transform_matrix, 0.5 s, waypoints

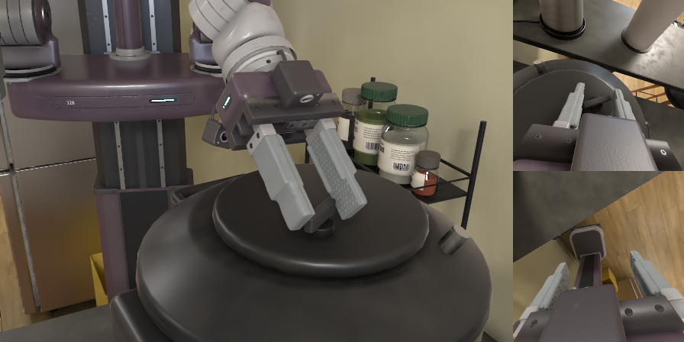R 394 -190 370, 0 0 -100, 0 -100 0, 94. L 759 216 366, 75 27 -61, 40 -91 9, 43. Camera 1139 107 568, -90 13 -41, 14 99 1
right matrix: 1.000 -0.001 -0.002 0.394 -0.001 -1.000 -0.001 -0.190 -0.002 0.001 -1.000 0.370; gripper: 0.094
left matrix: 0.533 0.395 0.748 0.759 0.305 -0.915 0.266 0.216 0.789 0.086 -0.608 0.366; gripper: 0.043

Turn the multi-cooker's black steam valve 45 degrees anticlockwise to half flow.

right matrix: 1.000 -0.001 -0.002 0.395 -0.001 -1.000 -0.001 -0.189 -0.002 0.001 -1.000 0.370
left matrix: 0.411 0.664 0.624 0.760 0.459 -0.743 0.488 0.216 0.788 0.086 -0.610 0.364; gripper: 0.034
